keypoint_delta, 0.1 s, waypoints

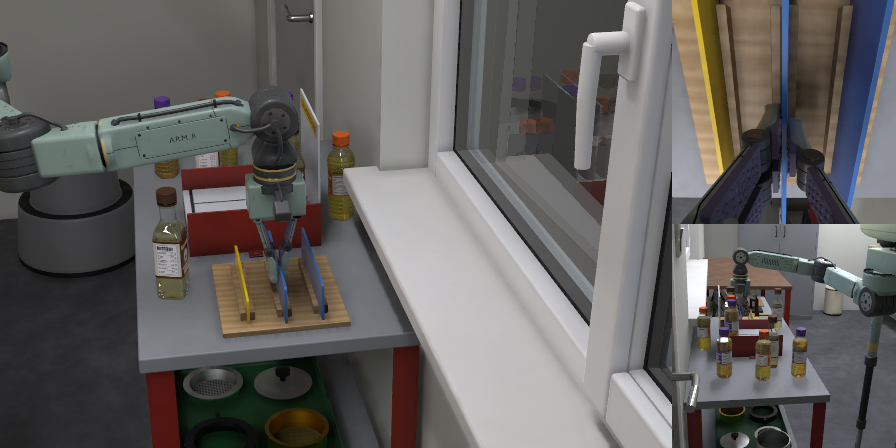R -91 756 1428, 0 100 0, 98 0 18, 3. Base. Camera 816, 0 43 90, 100 0 0

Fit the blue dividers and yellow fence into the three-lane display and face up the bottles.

R500476500504499501495499499 B500500500
